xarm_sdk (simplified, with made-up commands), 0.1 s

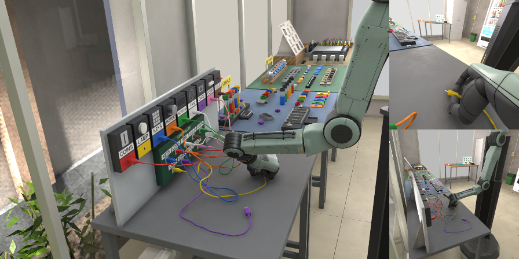R 240 -359 852, -11 -45 -89, -97 24 0, 0, tips 22 42 128, 25 67 130, 8 54 76, -13 51 67. Base. Camera 825 767 1550, -26 -89 -36, -95 31 -8
arm.set_servo_cartesian([239.6, -358.7, 851.5, 180.0, -27.7, -104.1])
arm.set_gripper_position(0)
arm.move_thumb(21.7, 41.5, 127.6)
arm.move_index(24.9, 66.7, 129.9)
arm.move_middle(8.2, 54.0, 75.6)
arm.move_ring(-13.3, 50.8, 67.3)
base.move(0.0, 0.0, 0.0)

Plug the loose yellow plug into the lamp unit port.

arm.set_servo_cartesian([243.0, -357.0, 869.4, 180.0, -27.7, -102.1])
arm.move_thumb(25.2, 55.5, 120.6)
arm.move_index(27.4, 54.7, 122.9)
arm.move_middle(8.2, 54.5, 74.5)
arm.move_ring(-13.3, 51.3, 66.8)
base.move(0.1, 0.0, 0.0)
